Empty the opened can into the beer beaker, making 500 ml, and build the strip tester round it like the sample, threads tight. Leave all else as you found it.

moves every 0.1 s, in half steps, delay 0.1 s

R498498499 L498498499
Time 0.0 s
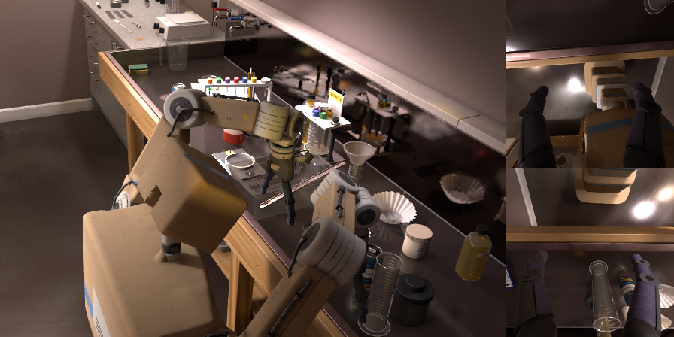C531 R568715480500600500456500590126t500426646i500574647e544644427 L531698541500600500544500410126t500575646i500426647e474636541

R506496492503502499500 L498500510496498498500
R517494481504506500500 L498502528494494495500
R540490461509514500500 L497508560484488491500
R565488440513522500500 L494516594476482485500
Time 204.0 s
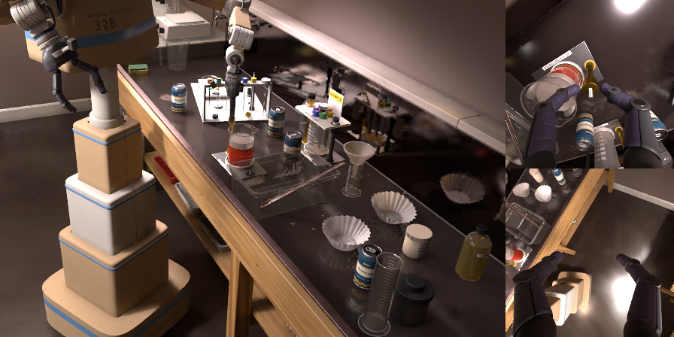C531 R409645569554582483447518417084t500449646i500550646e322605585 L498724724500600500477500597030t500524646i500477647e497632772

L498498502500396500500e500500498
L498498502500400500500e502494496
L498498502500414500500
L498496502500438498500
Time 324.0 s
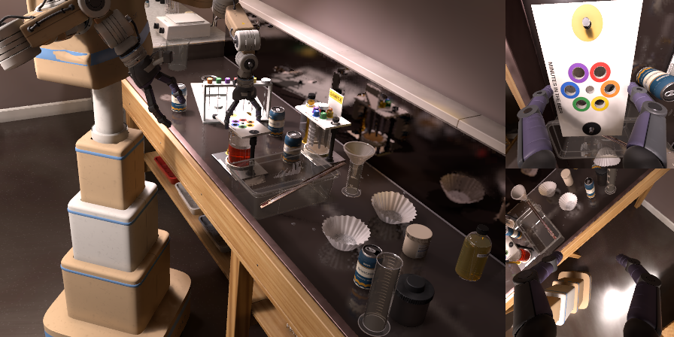C531 R464645558557582502477518404084t500449646i500550646e377605545 L509721705500600500588500548113t500565646i500436647e486623746

L498502501
hold
L497498503
hold
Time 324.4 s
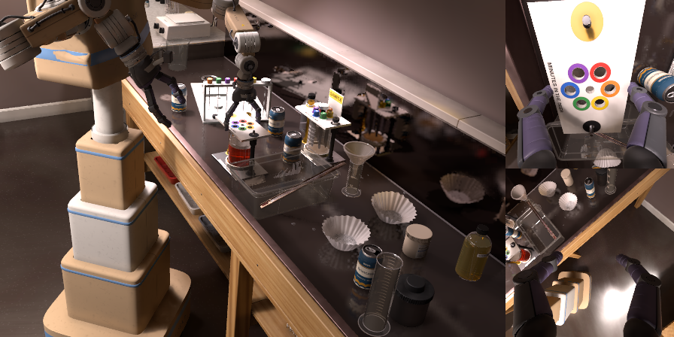C531 R464645558557582502477518404084t500449646i500550646e377605545 L509723705500600500587500548113t500566646i500436647e486624746

hold
Lt500472502i500544499
Lt500490502i500515503
Lt500501500i500499500
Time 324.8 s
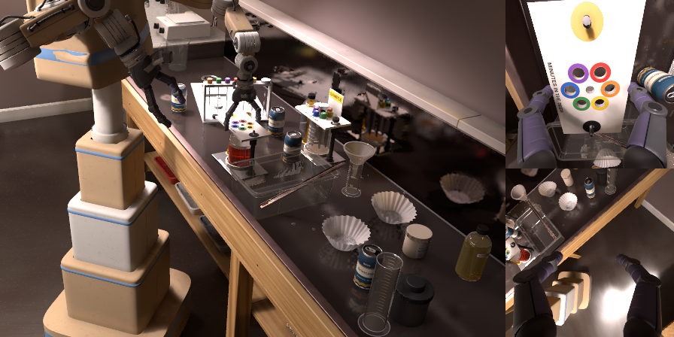C531 R464645558557582502477518404084t500449646i500550646e377605545 L509723705500600500587500548113t500566646i500436647e486624746

Lt500503500i500497500
Lt500505500i500495500
Lt500507500i500492500
hold
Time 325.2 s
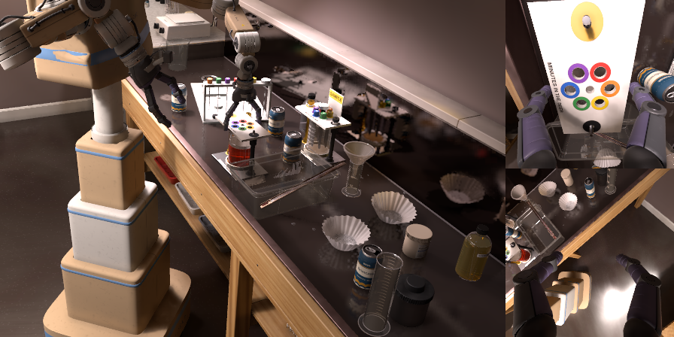C531 R464645558557582502477518404084t500449646i500550646e377605545 L509723705500600500587500548126t500572646i500429647e486624746

Lt500503500i500497500
hold
L497490503t500499500i500501500
L497482503
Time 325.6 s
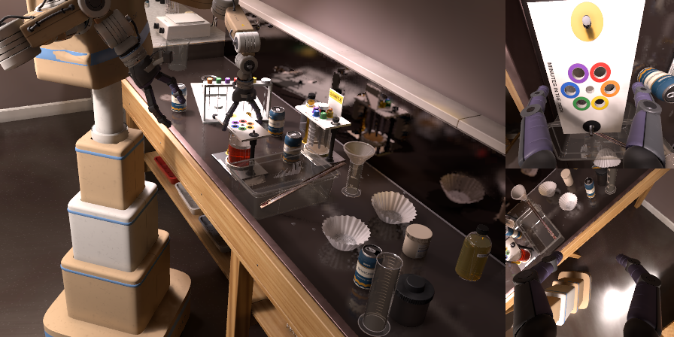C531 R464645558557582502477518404084t500449646i500550646e377605545 L509723705500600500587500548126t500575646i500426647e486624746

L500468502
L498460501
L497466503
L497476503
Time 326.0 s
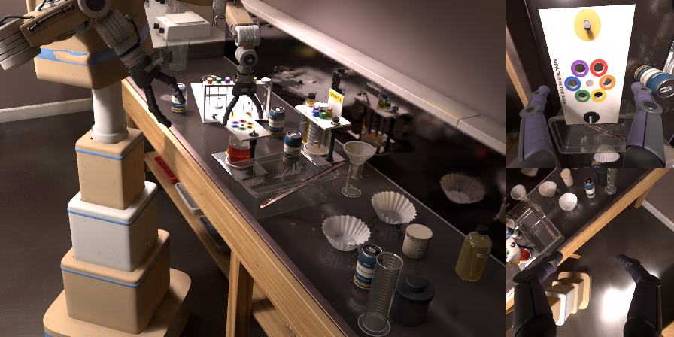C531 R464645558557582502477519404084t500449646i500550646e377605545 L509716705501600500587500548126t500574646i500427647e487621747

L497486503
hold
hold
hold
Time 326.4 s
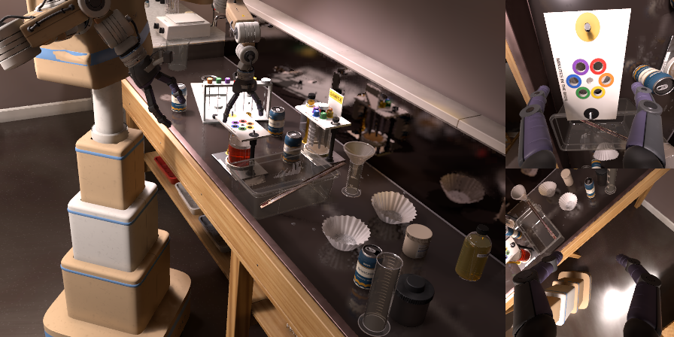C531 R464645558557582502477519404084t500449646i500550646e377605545 L509714705500600500587500549126t500574646i500427647e487619748

hold
hold
hold
Li500499500
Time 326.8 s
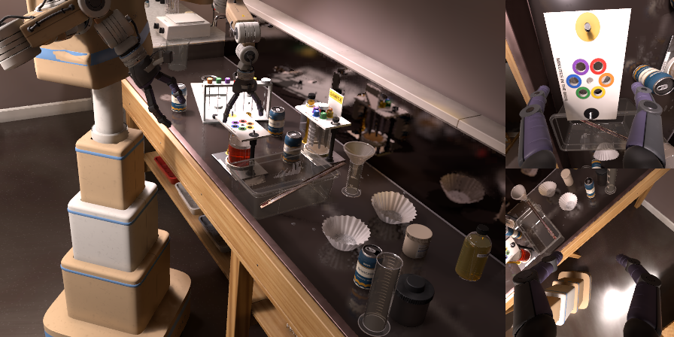C531 R464645558557582502477518404084t500449646i500550646e377605545 L509714705500600500587500548126t500574646i500427647e487619748

hold
hold
hold
hold
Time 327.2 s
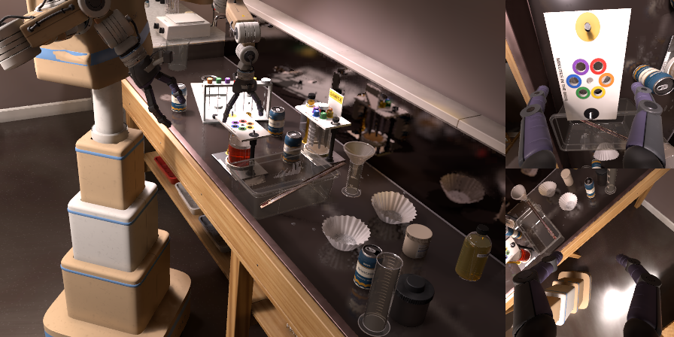C531 R464645558557582502477518404084t500449646i500550646e377605545 L509714705500600500587500548126t500574646i500426647e487619748

hold
hold
L501492521497496503500t500488500i500512500
L506484543494494507500
